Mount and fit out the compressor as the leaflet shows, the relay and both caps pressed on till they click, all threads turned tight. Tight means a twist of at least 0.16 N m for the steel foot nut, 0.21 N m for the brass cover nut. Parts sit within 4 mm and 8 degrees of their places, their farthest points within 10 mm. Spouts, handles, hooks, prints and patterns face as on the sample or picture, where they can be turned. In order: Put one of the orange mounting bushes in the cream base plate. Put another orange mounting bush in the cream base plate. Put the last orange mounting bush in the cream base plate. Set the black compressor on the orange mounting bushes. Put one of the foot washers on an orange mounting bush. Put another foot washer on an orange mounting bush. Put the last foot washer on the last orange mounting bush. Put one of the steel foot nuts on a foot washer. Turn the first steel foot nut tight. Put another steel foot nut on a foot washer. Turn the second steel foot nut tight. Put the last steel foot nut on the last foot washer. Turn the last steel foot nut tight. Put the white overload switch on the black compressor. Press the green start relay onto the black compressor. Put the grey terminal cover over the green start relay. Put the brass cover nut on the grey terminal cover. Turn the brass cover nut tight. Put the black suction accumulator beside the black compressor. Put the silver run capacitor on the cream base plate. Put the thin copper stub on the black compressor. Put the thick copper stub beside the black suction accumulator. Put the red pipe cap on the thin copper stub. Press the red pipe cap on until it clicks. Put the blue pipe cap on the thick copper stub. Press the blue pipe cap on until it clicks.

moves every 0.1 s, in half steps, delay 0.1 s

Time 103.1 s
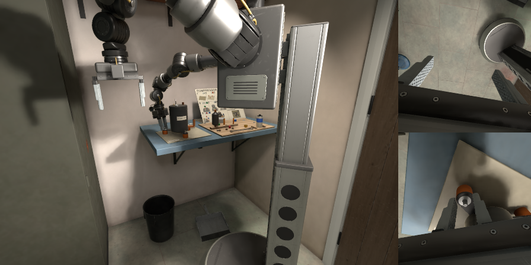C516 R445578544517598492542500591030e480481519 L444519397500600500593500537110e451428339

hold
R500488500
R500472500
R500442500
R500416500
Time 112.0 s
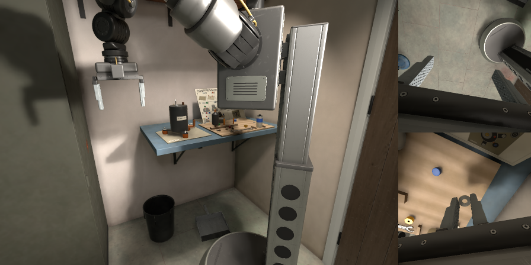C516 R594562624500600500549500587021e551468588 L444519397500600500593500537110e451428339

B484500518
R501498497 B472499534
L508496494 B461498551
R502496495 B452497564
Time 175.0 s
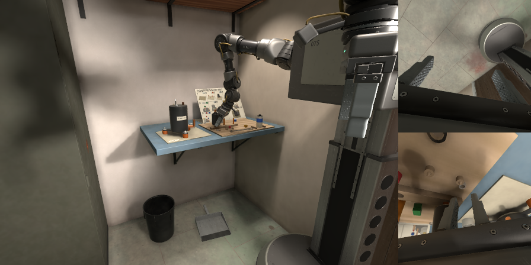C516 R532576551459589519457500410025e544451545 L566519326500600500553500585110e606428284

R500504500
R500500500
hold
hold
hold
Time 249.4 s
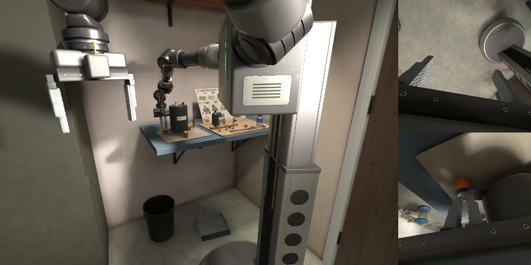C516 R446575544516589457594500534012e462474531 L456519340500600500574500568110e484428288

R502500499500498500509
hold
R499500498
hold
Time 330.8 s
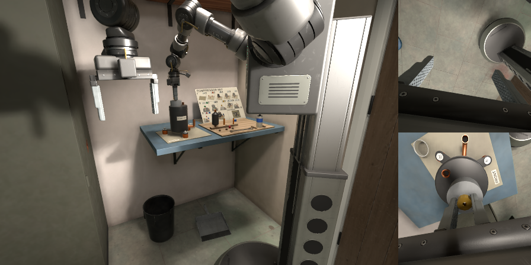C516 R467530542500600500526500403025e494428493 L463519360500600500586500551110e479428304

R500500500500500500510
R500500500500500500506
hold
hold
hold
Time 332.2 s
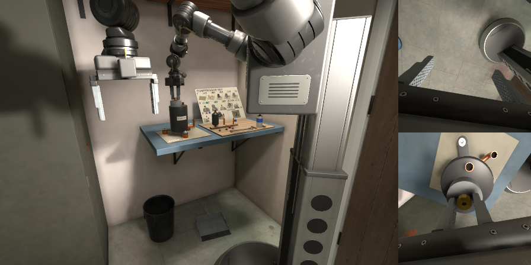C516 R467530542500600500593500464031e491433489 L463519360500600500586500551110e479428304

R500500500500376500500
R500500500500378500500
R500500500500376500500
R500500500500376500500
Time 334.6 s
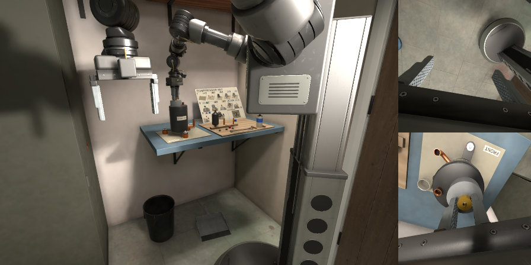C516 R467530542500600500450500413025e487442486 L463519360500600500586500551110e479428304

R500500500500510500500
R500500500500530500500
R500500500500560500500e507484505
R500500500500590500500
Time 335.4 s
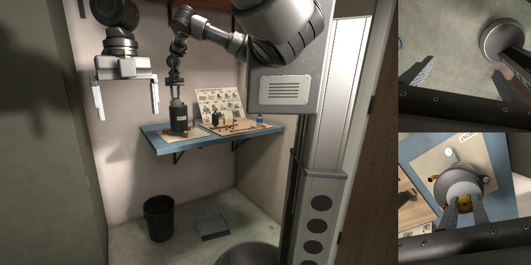C516 R467530541500600500404500474025e489437487 L463519360500600500586500551110e479428304

R501500502500620500500
R501500502500618500500e514474515
R501500502500618500500
R503500501500620500500e509486509
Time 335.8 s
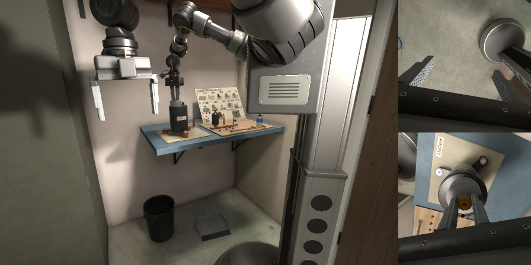C516 R467530541500600500422500562025e491433490 L463519360500600501586500551110e479428304

R503500501500620500500
R503500501500620500500e500502500
R503500501500620500500
R503500501500620500500e497504499
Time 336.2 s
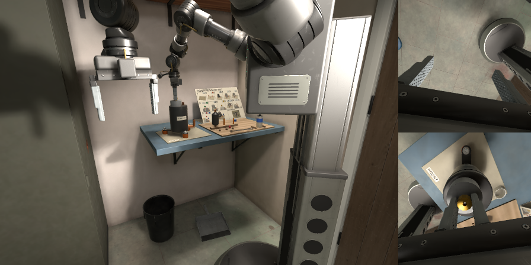C516 R467530542500600500494500600025e493430491 L462519360500600500586500551110e479428304

R502500499500618500500
R502500499500620500500e496504497
R502500499500618500500e496504497
R504500498500620500500e496504497
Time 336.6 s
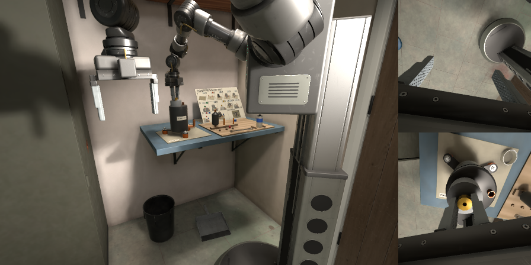C516 R467530542500600500562500578025e493430491 L462519360500600500586500551110e479428304

R504500498500618500500e500500500
R502500499500618500500e502498499
R502500499500618500500e498504496
R502500499500620500500
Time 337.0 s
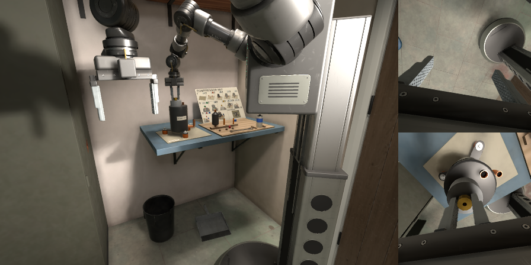C516 R467530542500600500600500496025e493430491 L463519360500600500586500551110e479428304

R501500497500618500500e499502498
R501500497500618500500
R501500497500608500500
R500500500500588500500
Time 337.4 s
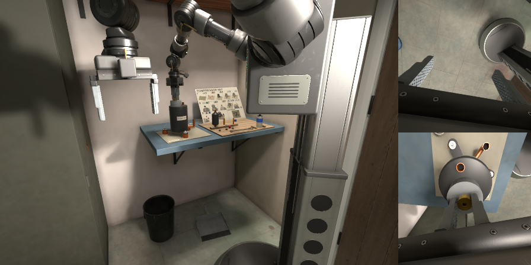C516 R467530542500600500564500424025e493430491 L463519360500600500586500551110e479428304

R500500500500564500500
R500500500500542500500
R500500500500524500500
hold
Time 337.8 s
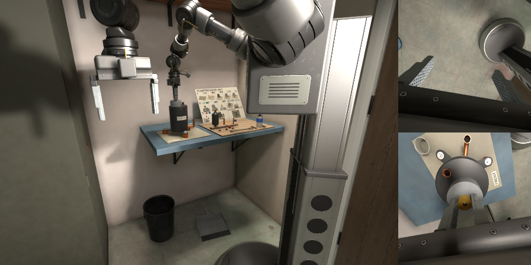C516 R467530542500600500528500404025e495428493 L463519360500600500586500551110e479428304

hold
hold
R500500500500500500510
R500500500500500500506
hold
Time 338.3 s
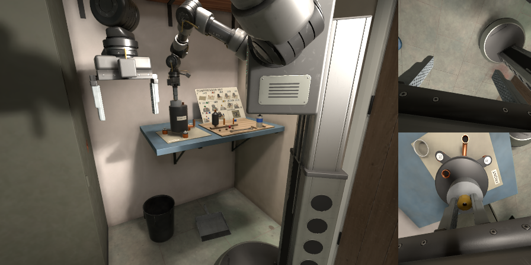C516 R467530542500600500526500403026e495428493 L463519360500600500586500551110e479428304

hold
hold
hold
R500500500500488500500
R500500500500468500500
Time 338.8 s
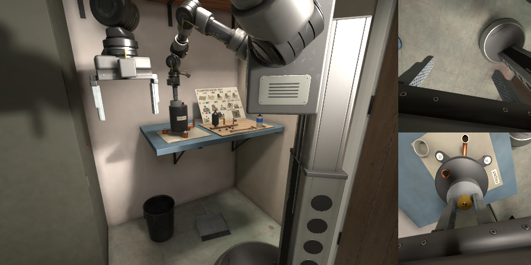C516 R467530542500600500526500403031e495428493 L463519360500600500586500551110e479428304

R500500500500438500500
R500500500500406500500
R500500500500386500500
R500500500500378500500
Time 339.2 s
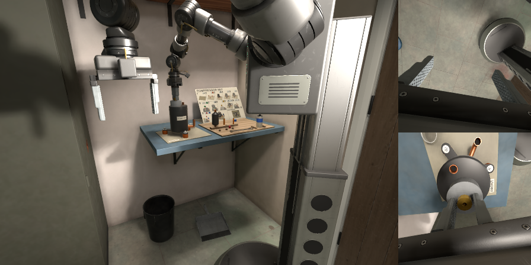C516 R467530542500600500562500421031e493430492 L463519360500600500586500551110e479428304

R500500500500374500500
R500500500500376500500
R500500500500378500500
R502500499500378500500
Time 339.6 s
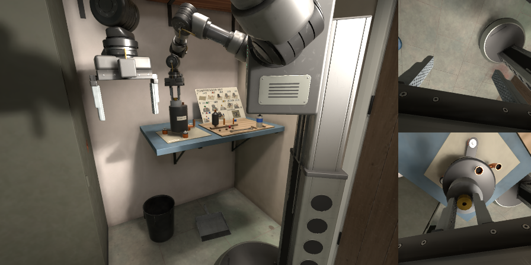C516 R467530542500600500600500497031e490435489 L463519360500600500586500551110e479428304

R500500500500376500500
R500500500500376500500
R500500500498376501500e496508497
R500500500498376501500e501498502
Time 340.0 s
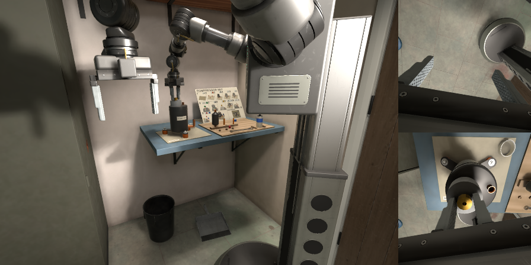C516 R467530542500600500567500574031e487441486 L463519360500600500586500551110e479428304

R501498502500376500500
R502500499500376500500e499500498
R500500500500376500500e500498500
R500500500500376500500e504492503
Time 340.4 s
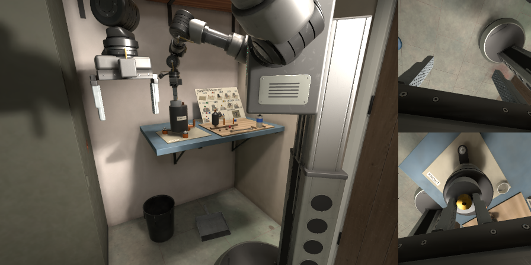C516 R467530542500600500487500599031e487441486 L463519360500600500586500551110e479428304

R501500502500376500500
R502500499500376500500e501498502
R502500499500376500500
R500500500500376500500e502496499
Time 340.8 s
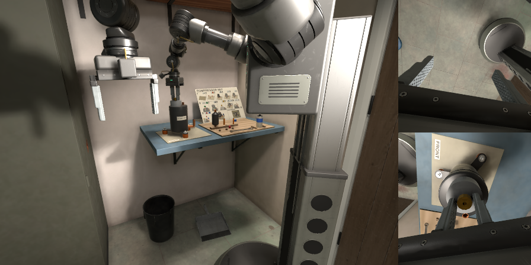C516 R467530542500600500415500553031e487441486 L463519360500600500586500551110e479428304

R500500500500376500500
R500498500500376500500e504492503
R500500500500378500500
R500500500500384500500e501498502
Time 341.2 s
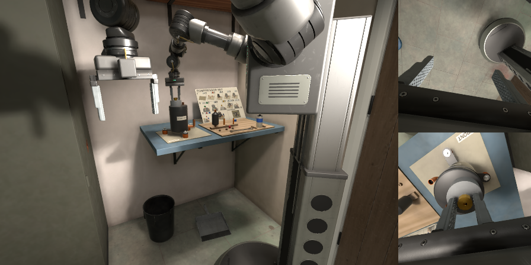C516 R467530542500600500405500470031e487441486 L463519360500600500586500551110e479428304

R500500500500404500500e502496504
R500500500500432500500
R502500499500460500469
R502500499
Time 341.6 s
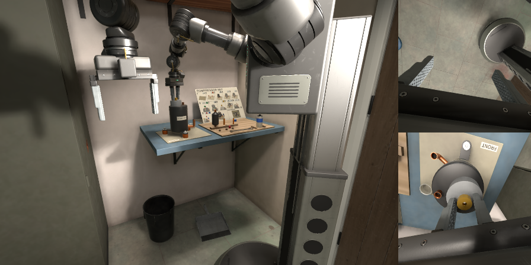C516 R467530542500600500444500417031e487441486 L463519360500600500586500551110e479428304

R500498500500496500500
hold
hold
hold
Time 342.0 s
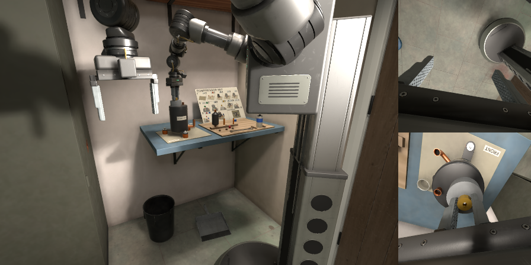C516 R467530542500600500451500413025e487441486 L463519360500600500586500551110e479428304

R500500500500512500500
R500500500500532500500
R500500500500562500500e507484505
R500500500500594500500
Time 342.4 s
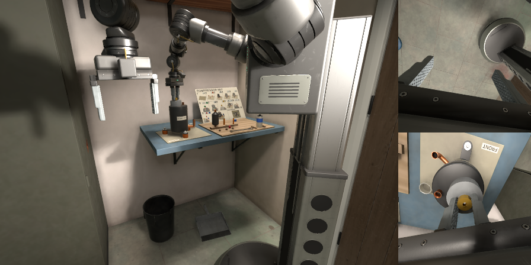C516 R467530542500600500439500421025e487441486 L463519360500600500586500551110e479428304

R500500500500616500500
R501500502500622500500e513474511
R501500502500624500500
R501500502500624500500
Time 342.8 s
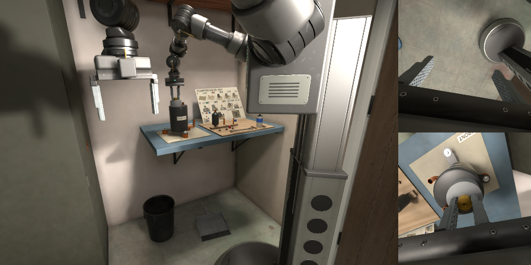C516 R467530541500600500401500488025e489437488 L463519360500600501586500551110e479428304

R501500502500614500500
R501500502500594500500e514480513
R503500501500570500500
R503500501500546500500
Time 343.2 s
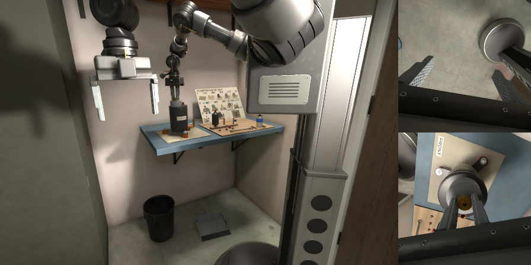C516 R467530541500600500419500558025e491432490 L463519360500600501586500551110e479428304

R503500501500524500500
hold
R503500501500502500500
hold
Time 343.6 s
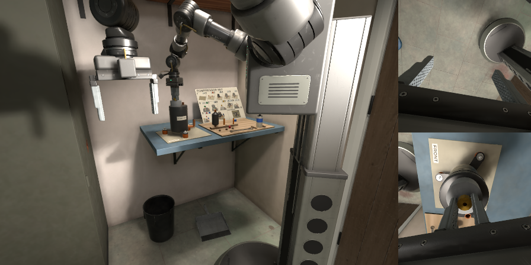C516 R467530541500600500429500570025e492431491 L462519360500600501586500551110e479428304

hold
R503500501500520500500
R503500501500546500500e498500501
R503500501500580500500
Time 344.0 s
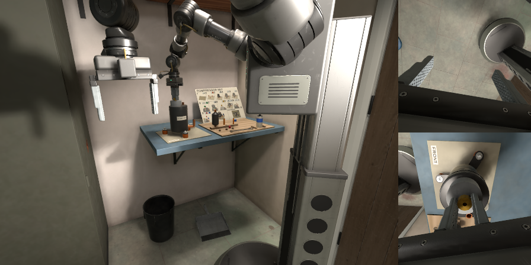C516 R467530542500600500436500577025e493431491 L462519360500600501586500551110e479428304

R503500501500604500500e497504499
R502500499500618500500
R502500499500624500500e496506497
R502500499500624500500e496504497
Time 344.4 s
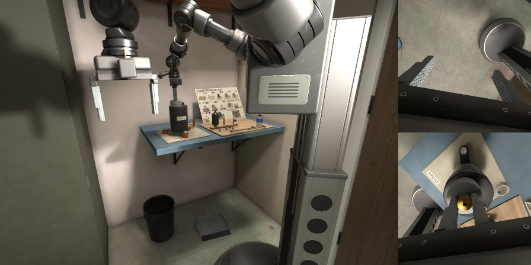C516 R467530542500600500504500600025e493430491 L462519360500600500586500551110e479428304

R502500499500620500500e496506497
R502500499500604500500
R502500499500584500500e498504496
R501500497500558500500
